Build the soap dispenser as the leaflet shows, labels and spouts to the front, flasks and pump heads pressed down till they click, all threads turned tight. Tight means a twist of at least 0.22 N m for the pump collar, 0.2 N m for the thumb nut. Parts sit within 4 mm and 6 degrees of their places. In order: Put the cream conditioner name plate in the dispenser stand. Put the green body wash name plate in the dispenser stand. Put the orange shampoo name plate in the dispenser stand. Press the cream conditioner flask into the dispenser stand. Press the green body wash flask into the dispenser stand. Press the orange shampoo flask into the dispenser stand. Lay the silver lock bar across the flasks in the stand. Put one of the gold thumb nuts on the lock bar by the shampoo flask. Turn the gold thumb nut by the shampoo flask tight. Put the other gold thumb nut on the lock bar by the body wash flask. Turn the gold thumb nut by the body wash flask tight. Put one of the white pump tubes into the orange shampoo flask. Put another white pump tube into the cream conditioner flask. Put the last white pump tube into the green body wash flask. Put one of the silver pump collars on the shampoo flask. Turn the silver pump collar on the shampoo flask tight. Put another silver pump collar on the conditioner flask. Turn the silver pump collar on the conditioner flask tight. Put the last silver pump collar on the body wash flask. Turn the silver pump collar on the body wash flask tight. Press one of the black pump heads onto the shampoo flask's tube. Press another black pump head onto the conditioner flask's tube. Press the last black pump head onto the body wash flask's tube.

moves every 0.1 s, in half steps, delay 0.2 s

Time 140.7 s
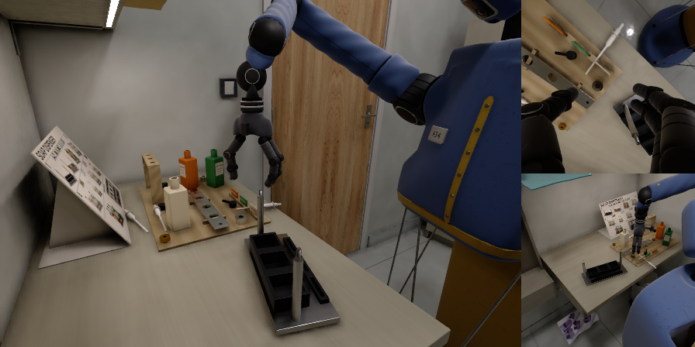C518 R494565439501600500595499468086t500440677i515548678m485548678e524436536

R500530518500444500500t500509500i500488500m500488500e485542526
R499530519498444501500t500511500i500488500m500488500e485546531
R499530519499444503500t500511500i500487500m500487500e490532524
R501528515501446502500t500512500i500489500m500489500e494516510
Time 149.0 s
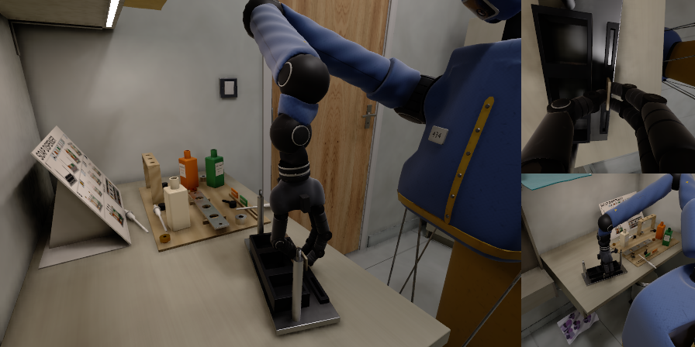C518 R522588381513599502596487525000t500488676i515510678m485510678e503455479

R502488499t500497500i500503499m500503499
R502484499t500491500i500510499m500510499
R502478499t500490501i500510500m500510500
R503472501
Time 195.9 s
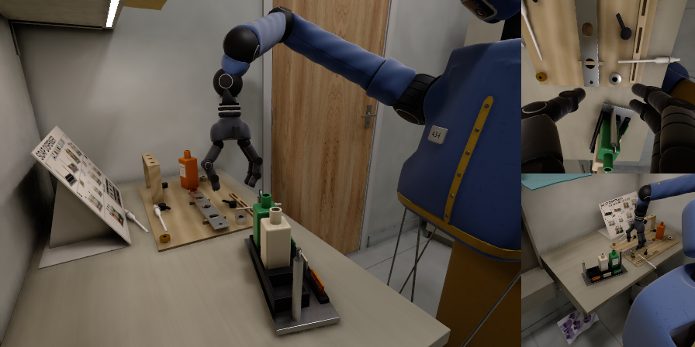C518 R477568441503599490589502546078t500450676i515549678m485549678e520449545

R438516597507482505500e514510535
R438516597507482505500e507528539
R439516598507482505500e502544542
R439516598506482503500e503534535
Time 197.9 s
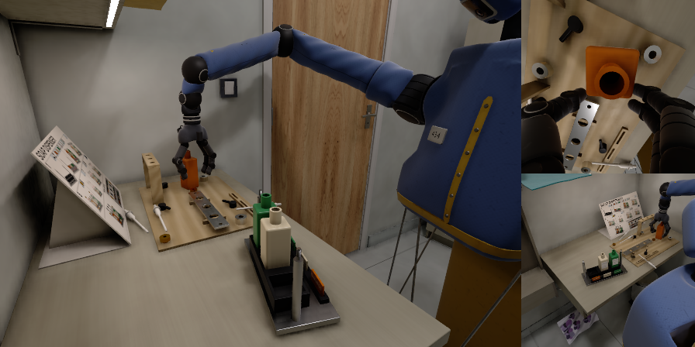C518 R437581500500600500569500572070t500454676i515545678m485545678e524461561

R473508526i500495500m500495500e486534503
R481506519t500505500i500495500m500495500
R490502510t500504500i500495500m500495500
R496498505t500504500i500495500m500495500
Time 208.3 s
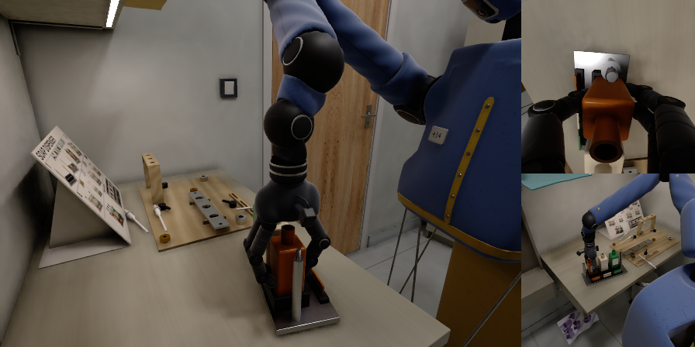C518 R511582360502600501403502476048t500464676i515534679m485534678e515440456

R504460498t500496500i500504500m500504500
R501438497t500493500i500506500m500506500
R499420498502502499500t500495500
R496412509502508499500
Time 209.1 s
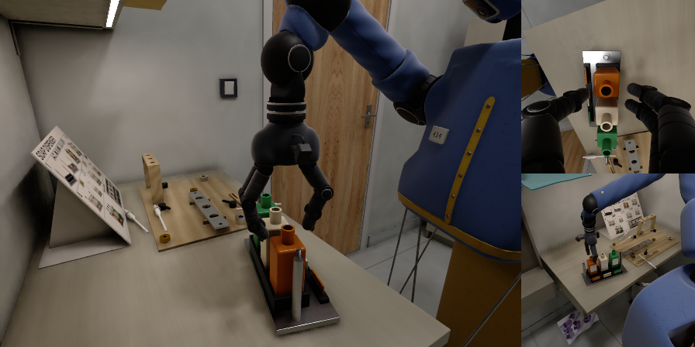C518 R509556365502600500400502491063t500456676i515542678m485541678e521427468

R457480584502572499500e485508583
R455492585502574499500
R455498585503574501500
R452504585503574501500
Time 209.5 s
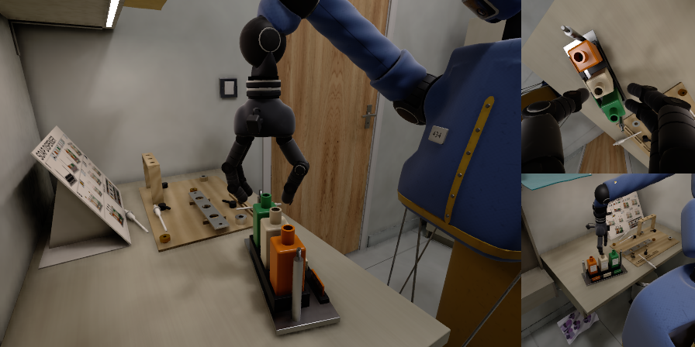C518 R499551383502600500409502542063t500456676i515542678m485541678e519428487

R454508584503574501500
R452512585503576501500e489528572
R450514585503576501500e490528571
R451516583503576501500e489534569
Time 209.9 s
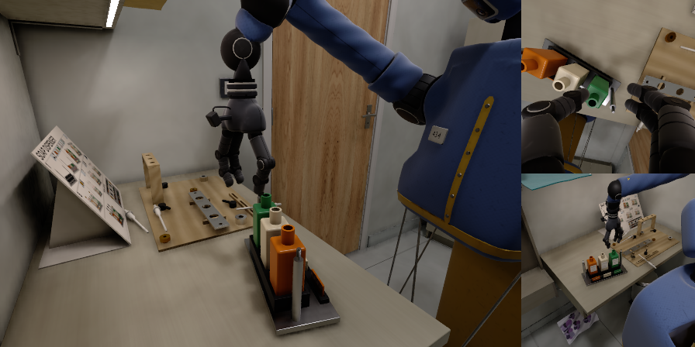C518 R488553402502600500446501584063t500456676i515542678m485541678e516434504

R450520581503576501500e490538566
R450522581501574502500e492540566
R450526581501574502500e493540563
R450528581503574501500
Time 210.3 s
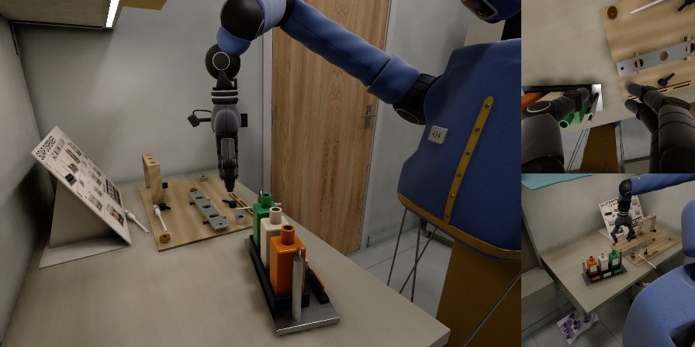C518 R477558420502600499501501600063t500456676i515542678m485541678e514442520

R450530577503574501500
R450536577501574502500
R452544576501574502500e496546552
R455554572501570502500
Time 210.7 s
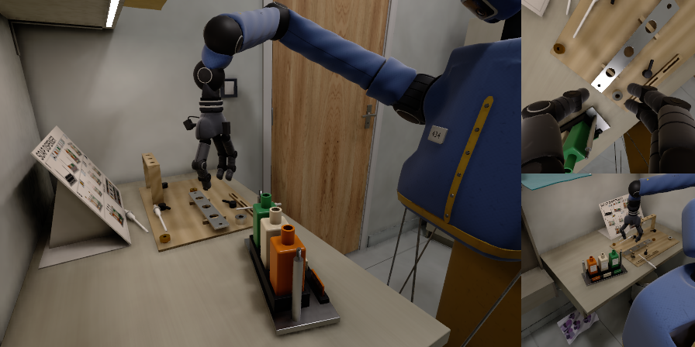C518 R466565438501600499554500584063t500456676i515542678m485541678e513451533

R461562562502562504500
R473560542502544504500
R484550522501524502500
R497536506501510502500
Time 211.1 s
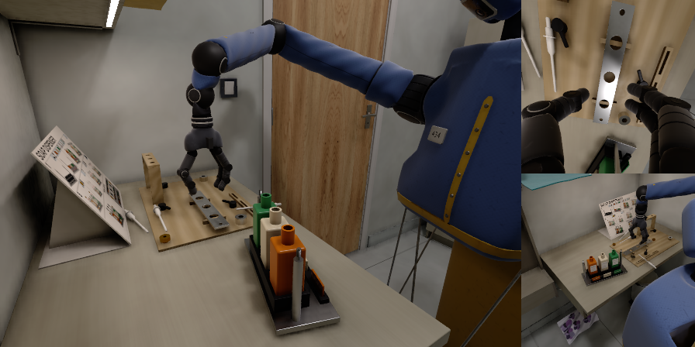C518 R457578452500600499586500552063t500456676i515542678m485541678e512461542

R501524502501504502500
R504512500
hold
hold
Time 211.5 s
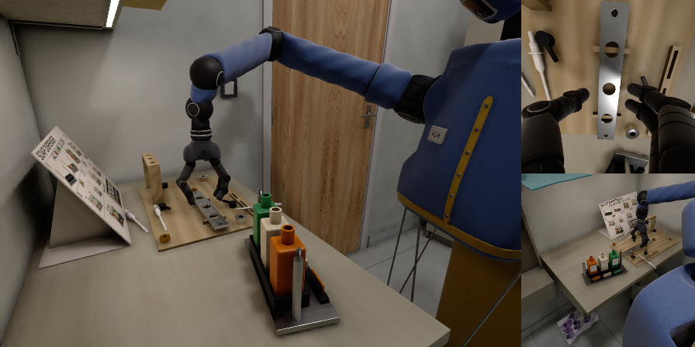C518 R456585453500600500588500547063t500456676i515542678m485541678e511465542

hold
R501496497
R501498497t500504500i500495500m500496500
R504508498t500505500m500495500
R504518498t500505500i500495500m500495500
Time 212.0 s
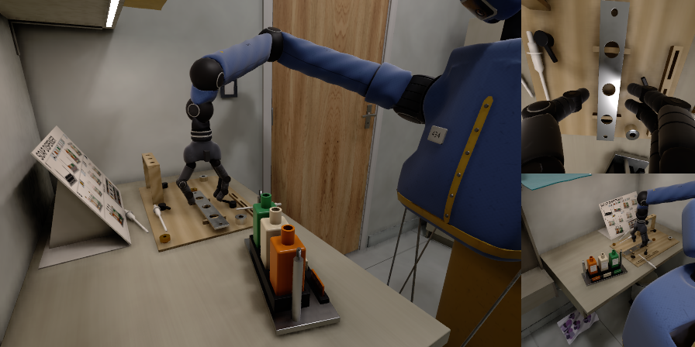C518 R456585453500600500588500547062t500457677i515541678m485541678e511466542

R504526498t500505500i500494500m500495500e493514495
R504530498t500505500i500494500m500495500
R504524498t500505500i500494500m500495500
R502514499t500505500i500494500m500495500
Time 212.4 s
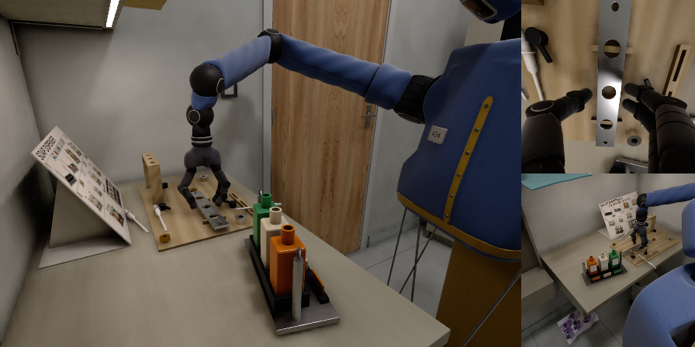C518 R456591453500600500588500547049t500463677i515534678m485535678e509468542

R502504499t500505500i500499500m500495500
Rt500505500m500495500
Rt500505499i500495499m500496499
Rt500515495i500486496m500489496
Rt500525490i500478493m500481493
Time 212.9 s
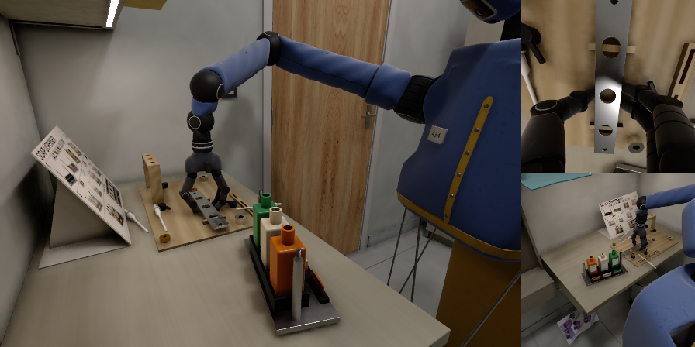C518 R456593453500600500588500547040t500468677i515530678m485530678e509469542

Rt500528489i500477492m500478493
Rm500478493
Ri500477493
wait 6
R503478496
R504456495
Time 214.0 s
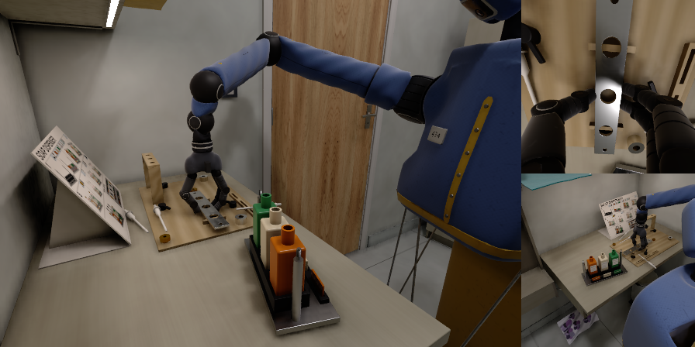C518 R456593453500600500588500547038t500469676i515530678m485530678e509469542

R511436487
R521422475500502500500
R532414453500504500500e507456476
R544414433499506498500e506446460
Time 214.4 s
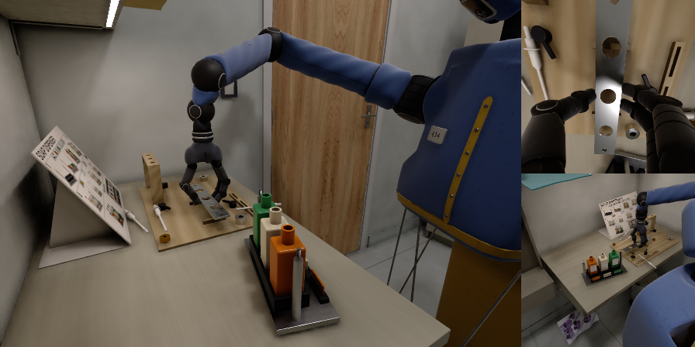C518 R458581450500600500588501547038t500469676i515529678m485530678e511463542

R553422417499506498500e511430444
R558430410499508498500e509436436
R561440406500508500500e502456436
R563448405500508500500e496472437
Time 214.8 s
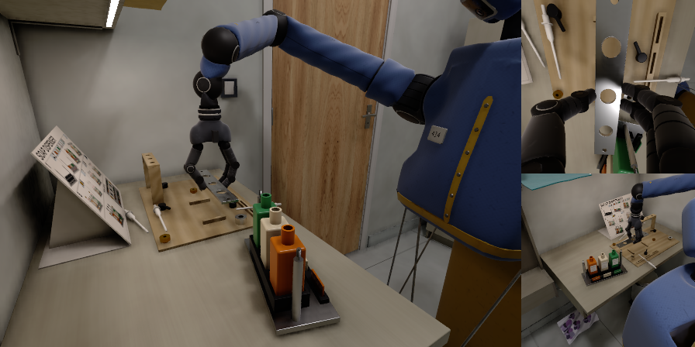C518 R469565434500600499591501542038t500469676i515529678m485530678e513449531

R564454403499510498500e495474432
R567458401499510498500e508452421
R571462399499510498500e513448414
R572464398500510500500e506466418
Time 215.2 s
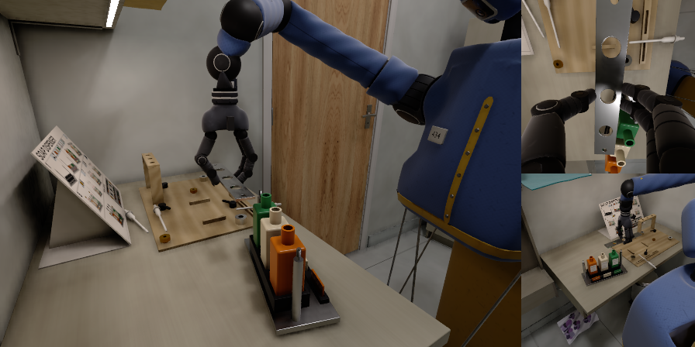C518 R482555413500600499594501535038t500469676i515529678m485530678e514440515

R572474401500510500500e498486420
R571482403499510498500e496494420
R571494408499510498500e494500421
R566506419500508500500
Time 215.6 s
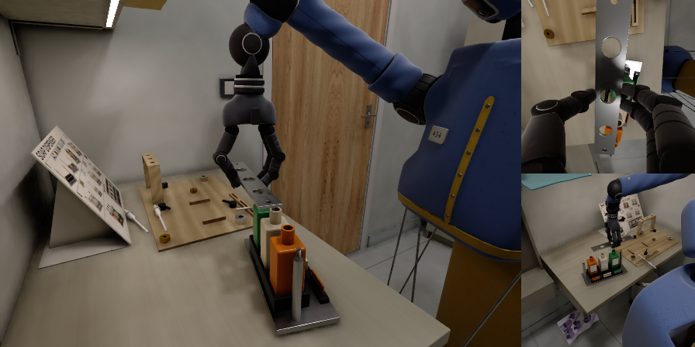C518 R497550391500600500596500528038t500469676i515529678m485530678e515434496

R547516443500506500500
R527522470
R512524489
R505518497
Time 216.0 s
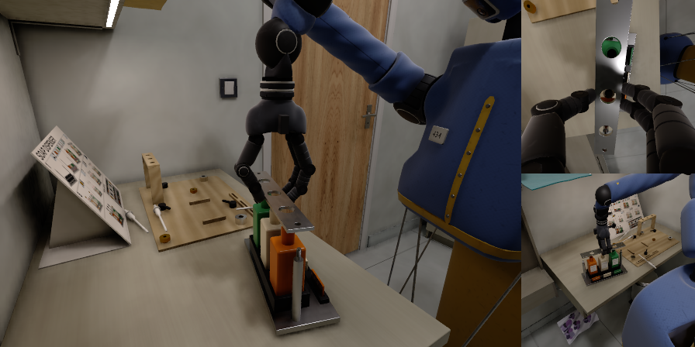C518 R507553379499600501597500523038t500469676i515529678m485530678e514435484

R502508499
hold
R504498498
hold
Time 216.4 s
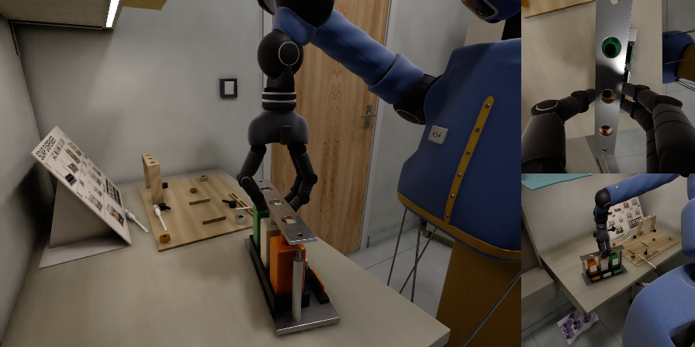C518 R507556378500600500597500524038t500469676i515529678m485530678e512437484

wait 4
R502498499
hold
hold
R504498498
hold
R503498496
R500502496501502502500
R500506496
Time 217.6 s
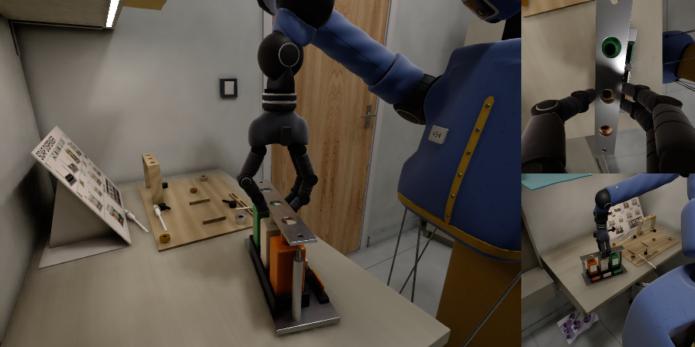C518 R507556378500600500597500524038t500469676i515529678m485530678e512438484

R503508496
R504508498498500501500
R502508499
R502506499
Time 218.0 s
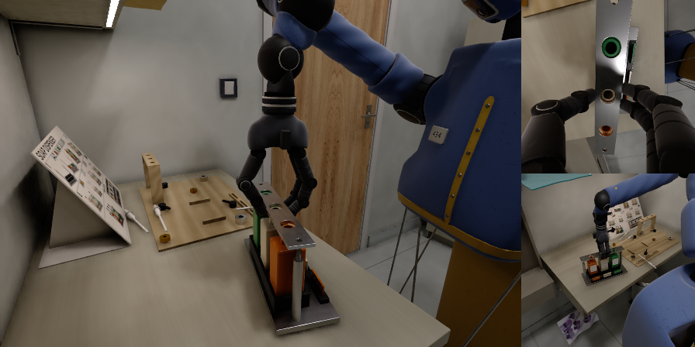C518 R507558378499600500597501523038t500469676i515529678m485530678e511439483

R502508499
R504508498
R504508498
R502508499
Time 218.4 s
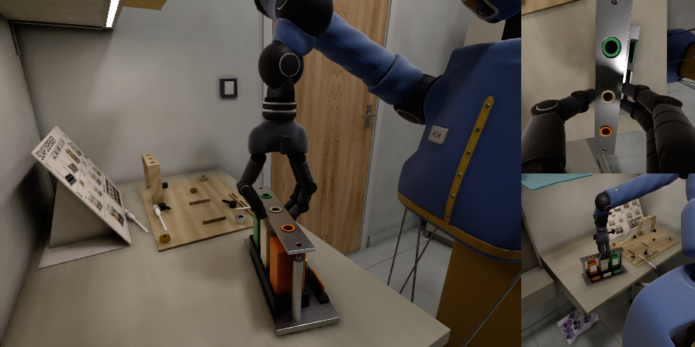C518 R507561378499600500597501523038t500469676i515529678m485530678e510440483

R502510499
R502508499e498504496
R502496499e498504501
hold
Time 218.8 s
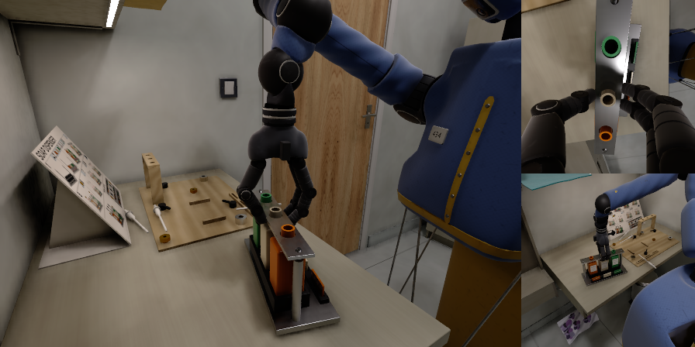C518 R507563378499600500597501523038t500469676i515529678m485529678e510441482

hold
hold
R504498498
hold
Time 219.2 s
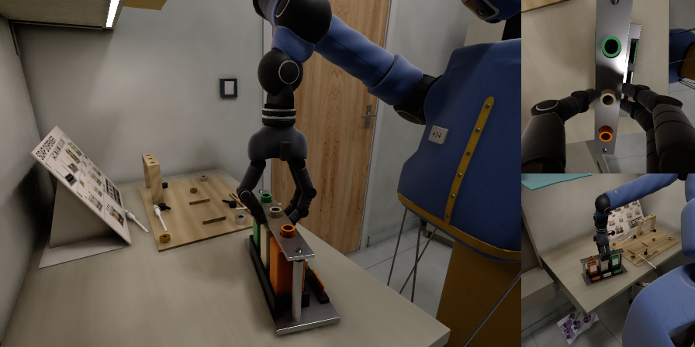C518 R507563378499600500597501523038t500469676i515529678m485530678e510442483

Rt500523492i500480494m500481495
Rt500510497i500492498m500492498
R502496499t500499500i500501500m500501500
R502492499t500498500i500502500m500502500
R504490498t500497500i500503500m500503500
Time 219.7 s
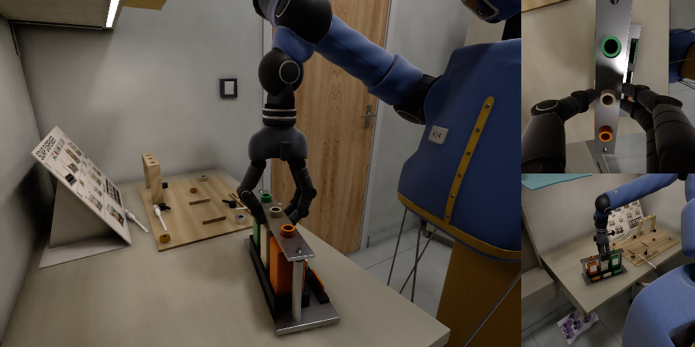C518 R507563378499600500597501523039t500469676i515530678m485530678e510442483

R504480498t500497500i500504500m500504500
R502470499t500496500i500505500m500504500
R497462499500498500500
R492460502500492500500t500498500m500502500
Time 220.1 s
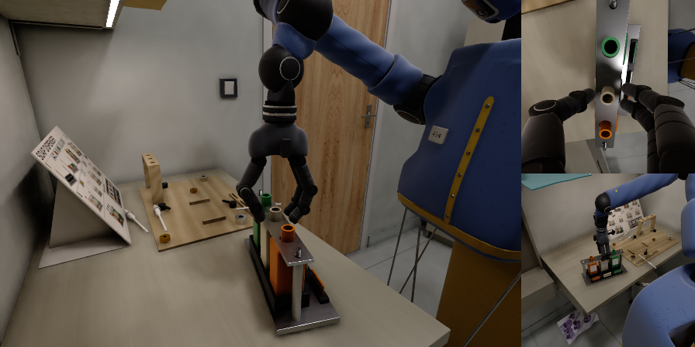C518 R507560378499600500597501523046t500465676i515534678m485534678e511440483

R474464511501482502500
R456472519503472501500
R435488528503458501500e508486519
R421506535501444502500e504492520
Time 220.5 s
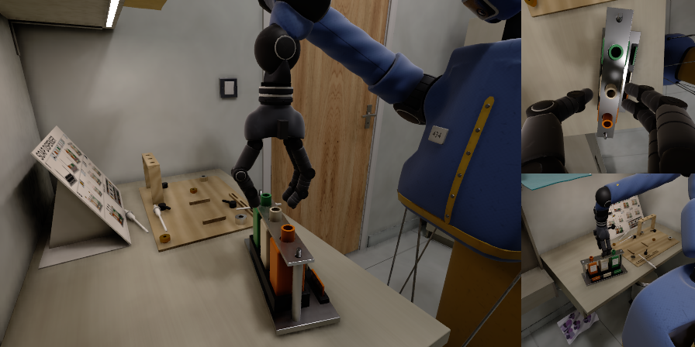C518 R503552380498600500595502532051t500463676i515537678m485536678e513436486

R413520537501438502500e498502522
R412532538501436502500e494512514
R413538537501436502500
R416544538502436504500
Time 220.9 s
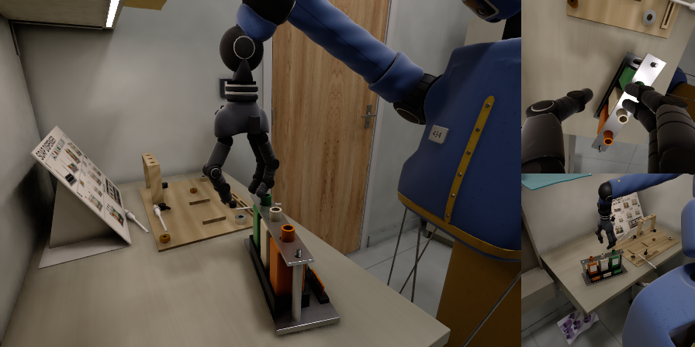C518 R485555388499600500574501568051t500463676i515537678m485536678e514435490

R417546535502438504500
R417548535501438502500
R415548536501440502500
R413550537499442503500e472544503
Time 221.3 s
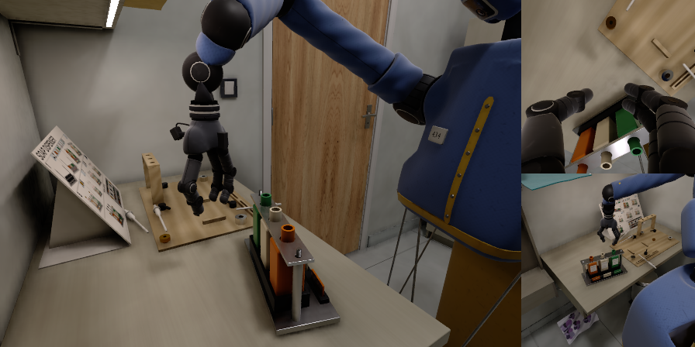C518 R466565396499600500534500594051t500463676i515537678m485536678e511439490

R413552537499444503500e457574514
R415554536501448502500e456582512
R432548530501460502500e463574504
R455538517501474502500e476552497
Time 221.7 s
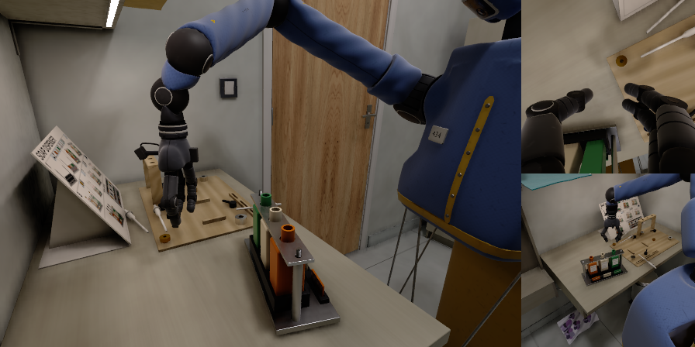C518 R447577405500600499491501600051t500463676i515537678m485536678e504451492

R479526507501486502500e486534494
R494518501501494502500
R502508499
hold
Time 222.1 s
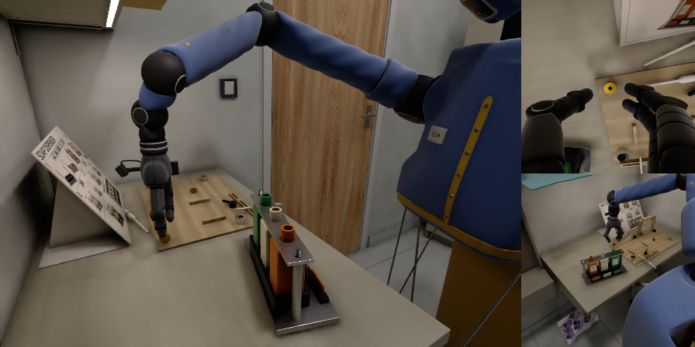C518 R438585408500600500474500596051t500463676i515537678m485536678e501458492

hold
R504508498t500502500i500497500m500498500
R504518500t500510500i500489500m500489500
R504528500t500506499i500495499m500495499
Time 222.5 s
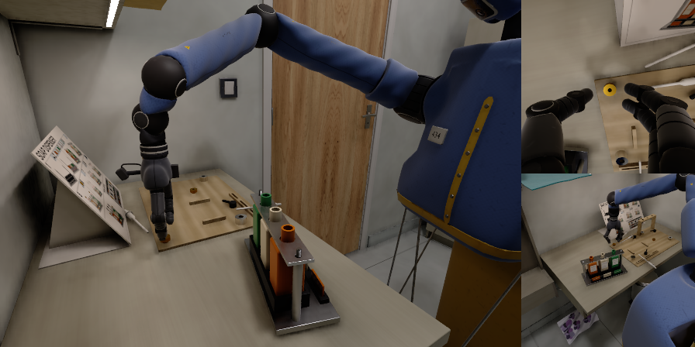C518 R438586408500600500474500596051t500463676i515537678m485536678e501459492

R504530500t500501500i500498500m500498500
R504524498t500501500i500499500m500499500
R504512498t500511497i500491498m500491498
R504504498t500502500i500497500m500497500
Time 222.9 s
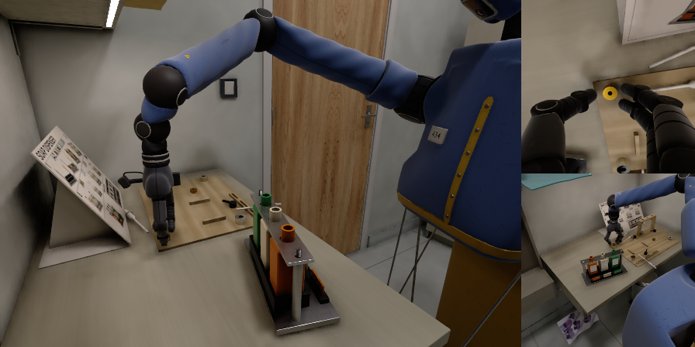C518 R439593409500600500474500596040t500468676i515531678m485531678e499463492

Rm500499500
Rt500508499i500493499m500493499
Rt500520493i500485495m500485496
Rt500522492i500483495m500483495
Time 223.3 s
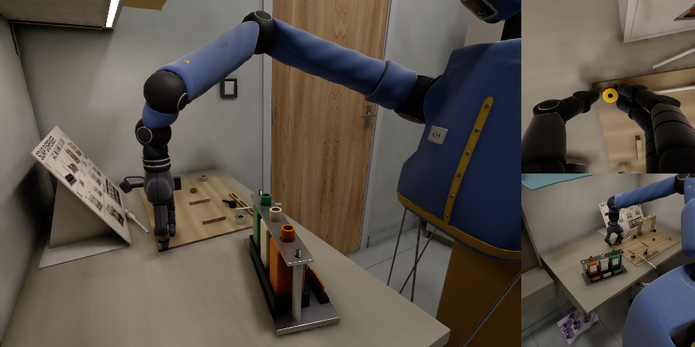C518 R439594409500600500474500596032t500472676i515526677m485526677e499463492

Rt500510496i500490497m500491497
Rt500505499i500494499m500495499
R502496499
Ri500493499
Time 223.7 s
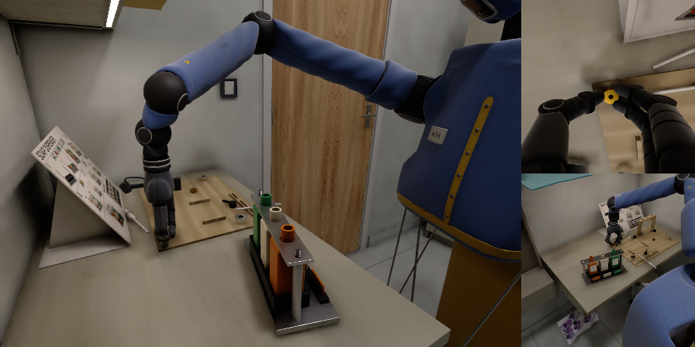C518 R439594409500600500474500596014t500483673i515519676m485518676e499463492

Rt500507498m500494499
Ri500493498
Rt500508498i500493498
Ri500492498
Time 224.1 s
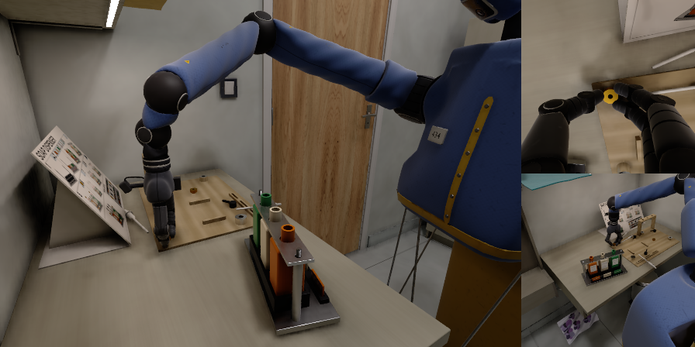C518 R439594409500600500474500596014t500482674i515518677m485518676e499463492

Rm500494498
Rt500509497m500493498
hold
hold
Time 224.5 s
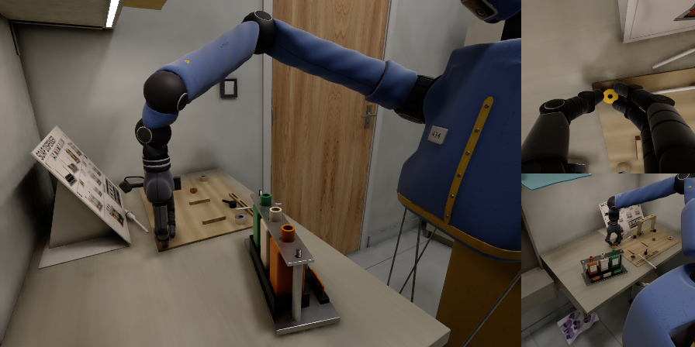C518 R439594409500600500474500596014t500482675i515518677m485518676e499463492

R504486498
R507474496
R517462489500496500500t500510497i500491497
R530454479500492500500
R553446463500488500500
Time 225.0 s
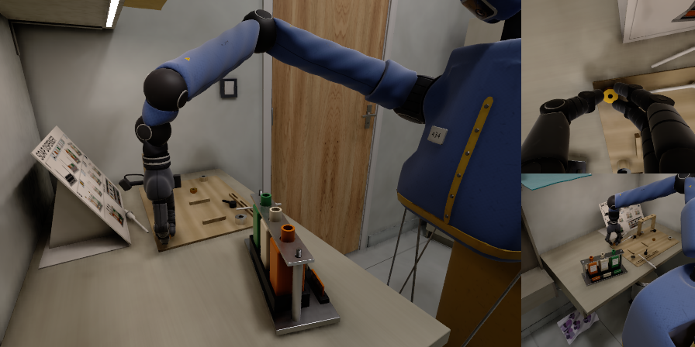C518 R440591408500600500473500596014t500482675i515518677m485518677e500460493

R575442449500484500500
R586440440500482500500
R587444438500480500500
R588448435500480500500e521460466
